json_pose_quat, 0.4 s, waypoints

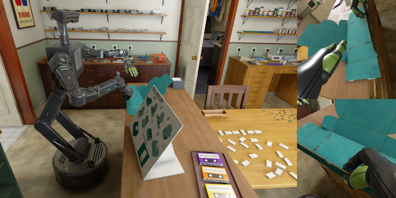R 449 -122 924, -31 45 -84, 93 34 -16, 0, tips 16 39 124, 21 52 126, 4 51 124, -13 49 122, -28 50 109. L 473 204 979, 2 -6 -100, -48 87 -7, 30, tips 55 -104 74, 27 -144 97, 4 -153 102, -17 -144 98, -39 -121 88. Base. Camera 503 -1401 1538, 9 89 -44, 100 -9 3
{"right": {"position": [0.449, -0.122, 0.924], "rotation": [0.267, -0.566, -0.774, -0.094], "gripper": 0.000, "thumb": [0.016, 0.039, 0.124], "index": [0.021, 0.052, 0.126], "middle": [0.004, 0.051, 0.124], "ring": [-0.013, 0.049, 0.122], "little": [-0.028, 0.050, 0.109]}, "left": {"position": [0.473, 0.204, 0.979], "rotation": [0.002, -0.250, 0.968, -0.033], "gripper": 0.030, "thumb": [0.055, -0.104, 0.074], "index": [0.027, -0.144, 0.097], "middle": [0.004, -0.153, 0.102], "ring": [-0.017, -0.144, 0.098], "little": [-0.039, -0.121, 0.088]}, "base": [0.000, 0.000, 0.000]}

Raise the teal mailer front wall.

{"right": {"position": [0.468, -0.119, 0.917], "rotation": [0.255, -0.529, -0.804, -0.095], "thumb": [0.018, 0.071, 0.108], "index": [0.019, 0.032, 0.116], "middle": [0.005, 0.046, 0.122], "ring": [-0.011, 0.042, 0.118]}, "left": {"thumb": [0.056, -0.104, 0.074], "little": [-0.040, -0.123, 0.085]}}
